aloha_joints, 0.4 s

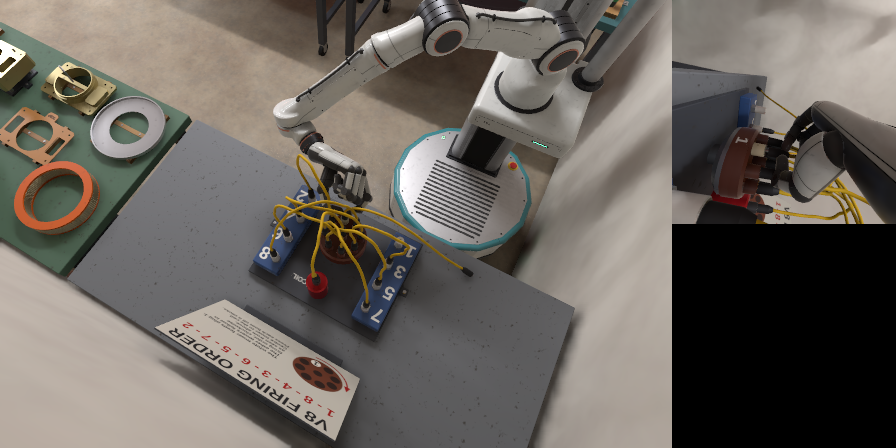R joints 49 62 64 -68 -127 27, 660 -285 154, 82 43 -38, -39 90 19, 1, tips 25 50 154, 27 80 156, 9 64 89, -14 61 79, -31 60 72. Torso joints 564. Base. Camera 1030 -115 1129, -32 -17 -93, -46 89 -1
[0.853, 1.086, 1.124, -1.192, -2.213, 0.464, 0.00, 0.025, 0.050, 0.154, 0.027, 0.080, 0.156, 0.009, 0.064, 0.089, -0.014, 0.061, 0.079, -0.031, 0.060, 0.072, 0.564, 0.000, 0.000, 0.000]

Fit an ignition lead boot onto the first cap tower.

[0.854, 1.101, 1.111, -1.181, -2.224, 0.479, 0.00, 0.028, 0.066, 0.146, 0.029, 0.066, 0.149, 0.009, 0.064, 0.089, -0.014, 0.061, 0.079, -0.031, 0.060, 0.072, 0.564, 0.000, 0.000, 0.000]
